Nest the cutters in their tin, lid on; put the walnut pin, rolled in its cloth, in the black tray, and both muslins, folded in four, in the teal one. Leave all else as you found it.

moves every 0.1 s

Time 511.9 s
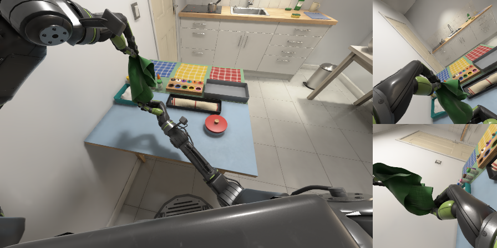C553 R453590344410458510511500599000t513540625i522550626m504548625r487547622l472549610e541627259 L458543349509588546483547413000t518458625i522446627m508452625r488453622l472452609e388549279

hold
hold
hold
hold
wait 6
R503499499500500499500 L500499499
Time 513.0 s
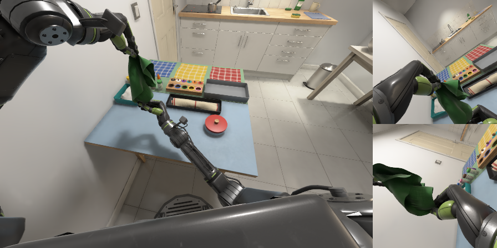C553 R453590344410458510511500599000t513540625i522550626m504548625r487547622l472549610e542627260 L458543349509588546483547413000t518458625i522446627m508452625r488453622l472452609e388549279

R505499499500500497500 L499499499500500499500
R507498498501501496500 L498500500499500497500
R508497497501501495500 L497501500499500496500
R511497497501501493500 L495502500499500495500
R513496497501502491500 L493503500498501494500
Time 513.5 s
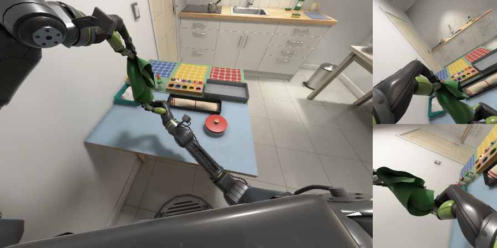C553 R457590344406468511512497599000t513541625i522550626m504548625r487547622l472549610e548628261 L455544349516588544486546412000t518458625i522446627m508452625r488453622l472452609e386551277

R516495496501502489500 L492504500497501492500
R517494495501502488500 L492505500497500491500
R517492496501502487500 L492506501497500491500
R517491496501502487500 L493507500497500491500
R517491496502502487500 L494507500497500491500
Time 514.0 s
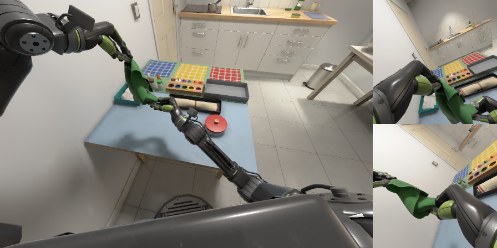C553 R465588342402489514515493599000t513541625i522550626m504548626r487547622l472549610e561626265 L451547350529587539492543410000t518458625i522446627m508452625r488453622l472452609e382557271

R516491496502502487500 L496507499498500491500
R515491496501502487500 L497508499498501491500
R515490496501502487500 L499509498497501491500
R516488496502502487500 L499510498497500491500
R517485496501502487500 L500511498497500491500
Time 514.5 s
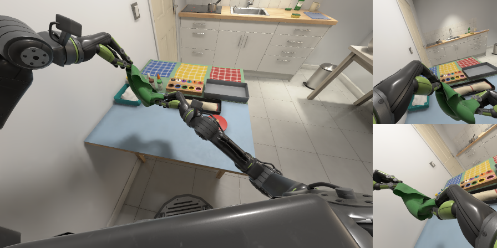C553 R473584340403513519517486598000t513541625i522550626m504549626r487547622l472549610e572621274 L450552349544583535499539408000t519458624i522446627m508452625r488453622l472452609e379562266

R518483496501502487500t507539478 L500513498497500491500
R518481496502502487500m501488493 L499514497497500491500e494509487
R517480496502502487500 L499514497497501491500e494508487
R516479496501502487500 L499514497497501491500
R514479497501502487500 L499515497497500491500
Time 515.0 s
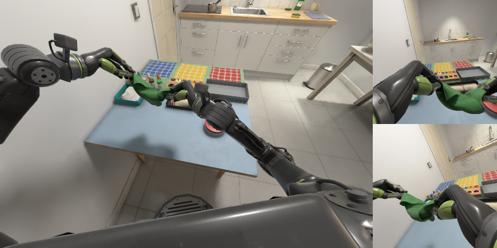C551 R484572345411538524517480596000t513542624i522551626m503549626r487547622l472549610e580609292 L450560355560575529504533406000t519457624i522445627m508452625r488453622l472452609e376566267

R511478498501502487500 L499514497497500491500
R507480498501502487500 L500513498497500492500
R505481497502502487500 L500513498497500491500
R502482498502502487500 L500512498497501491500
R500482498501502487500 L501511497498501491500
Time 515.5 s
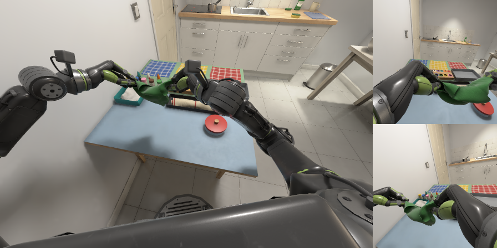C551 R487564345422556528516474595000t513542624i522551626m503549626r487547622l472549610e577596306 L450567354571566525508527404000t519457624i522445627m508452626r488453622l472452609e375571262

R499483499501502486500 L504510497498500491500
R499484499501502486500e486467523 L507510497497500491500
R499484499501502487500e486468520 L509510496497501491500
R499484499501502487500 L510510496497501491500
R499484499501502487500 L512510496497500491500
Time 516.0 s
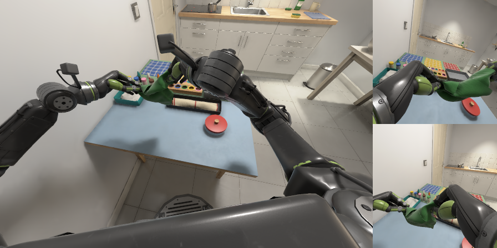C553 R486556338442575532511468594000t513542624i522551626m503549626r487547622l472549610e569580311 L453574345582553521512519403000t519457624i522445627m508452626r488453622l472452609e376577252

R499484499502502487500 L514510495497500491500
R498485499502502487500 L515510495497500491500
R498486499501502487500e490467510 L515509496497500492500
R498487499501502488500e495463508 L514507496497501492500
R499488499501502490500e497464505 L513506496498501493500
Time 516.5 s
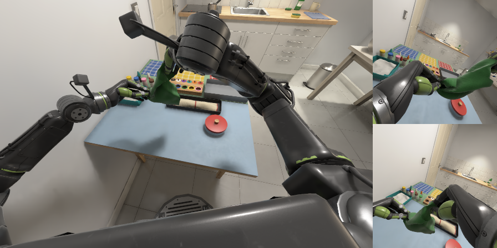C553 R485550338463586536506464593000t513543624i522551626m503549626r487547622l472549610e562563317 L461579343590539518514512402000t519457624i522444627m508452626r488453622l472452609e378583251

R499491499501502492500e498471503 L511505496499500495500
R500493499501501494500e497479501 L510503497499500496500
R500495499500500496500e500485501 L507501498499500497500
R500496500500500498500e501488500 L504501499499500498500e501503501
L503501498e500500500
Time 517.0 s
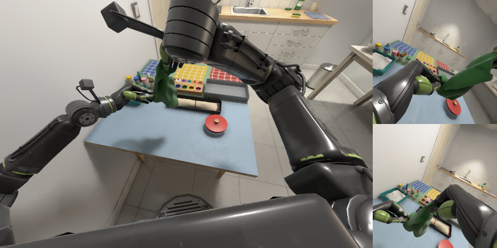C553 R485546338471588537505463593000t513543624i522551626m503550626r487547622l472549610e561551318 L464580342593534517515509402000t519457624i522444627m508452626r488453622l472452609e380587251

L502498499
R502500499500500500500
hold
hold
hold
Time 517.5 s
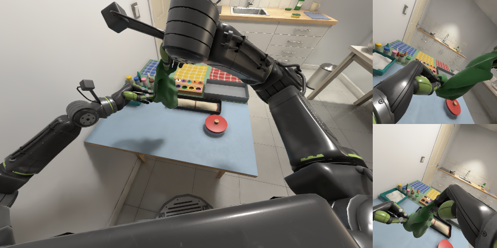C553 R485547338471588537505463593000t513543624i522551626m503550626r487547622l472549610e561551318 L465581342593534517515509402000t519457624i522444627m508452626r488453622l472452609e380587251

hold
hold
L502499499
hold
hold
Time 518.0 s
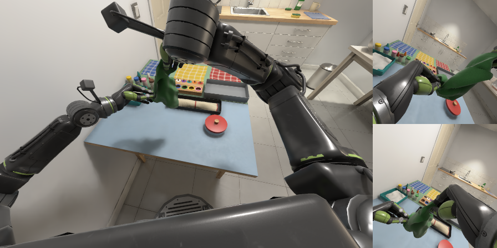C553 R485547338471588537505463593000t513543624i522551626m503550626r487547622l472549610e561551318 L465581342592534517515509402000t519457624i522444627m508452626r488453622l472452609e380587251

hold
hold
hold
hold
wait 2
Lt502464479l500499500
